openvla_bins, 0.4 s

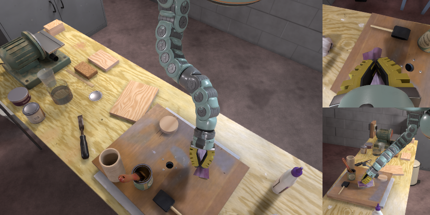R 132 189 775, -9 97 23, -98 -13 13, 1. Camera 872, -1 -60 -80

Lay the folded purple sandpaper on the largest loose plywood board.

128 109 102 128 128 128 6
